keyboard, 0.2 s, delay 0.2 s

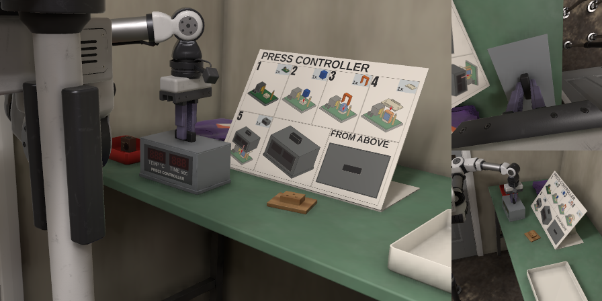R -74 286 1153, 1 100 1, -63 1 -78, 15. Base. Camera 394, 1 27 96, 100 -4 0

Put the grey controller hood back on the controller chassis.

> z16
